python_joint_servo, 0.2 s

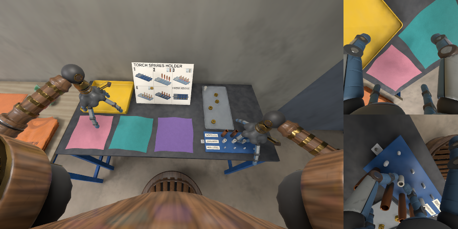R joints 99 69 -119 125 56 -80 -62, 406 -451 41, 0 0 -100, -13 99 0, 25, tips 0 -22 179, 140 0 162, 0 22 178, -141 0 162. L joints 84 67 -95 119 67 -97 125, 528 441 168, 0 0 -100, 0 -100 0, 195, tips 0 110 179, 110 0 179, 0 -110 179, -110 0 179. Torso joints 468. Base. Camera 102 2 847, 51 2 -86, 3 -100 0
right.servo_j([1.722, 1.211, -2.084, 2.185, 0.972, -1.396, -1.086])
right.gripper.move(0.025)
right.move_thumb(0.000, -0.022, 0.179)
right.move_index(0.140, 0.000, 0.162)
right.move_middle(0.000, 0.022, 0.178)
right.move_ring(-0.141, 0.000, 0.162)
left.servo_j([1.463, 1.167, -1.653, 2.076, 1.176, -1.695, 2.177])
left.gripper.move(0.195)
left.move_thumb(0.000, 0.110, 0.179)
left.move_index(0.110, 0.000, 0.179)
left.move_middle(0.000, -0.110, 0.179)
left.move_ring(-0.110, 0.000, 0.179)
torso.move(0.468)
base.move(0.000, 0.000, 0.000)

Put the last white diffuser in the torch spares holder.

right.servo_j([1.722, 1.221, -2.071, 2.199, 0.985, -1.405, -1.082])
right.gripper.move(0.036)
right.move_thumb(0.000, -0.028, 0.179)
right.move_index(0.145, 0.000, 0.158)
right.move_middle(0.000, 0.029, 0.179)
right.move_ring(-0.146, 0.000, 0.158)
